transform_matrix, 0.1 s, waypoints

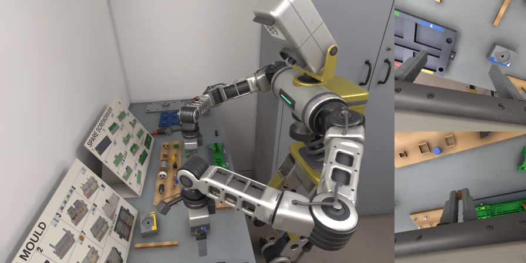R 437 -93 96, 1 0 -100, -11 -99 0, 9. L 465 297 153, 0 0 -100, 0 -100 0, 110. Base. Camera 496 766 758, -8 -85 -52, -99 14 -7
right matrix: 0.994 -0.108 0.007 0.437 -0.108 -0.994 0.003 -0.093 0.006 -0.004 -1.000 0.096; gripper: 0.009
left matrix: 1.000 0.001 0.000 0.465 0.001 -1.000 -0.001 0.297 0.000 0.001 -1.000 0.153; gripper: 0.110
base: 0.000 0.000 0.000

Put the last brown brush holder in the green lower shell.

right matrix: 0.994 -0.110 -0.003 0.365 -0.110 -0.994 -0.001 -0.167 -0.003 0.001 -1.000 0.094; gripper: 0.008
left matrix: 1.000 0.000 0.000 0.465 0.000 -1.000 0.000 0.297 0.000 0.000 -1.000 0.153
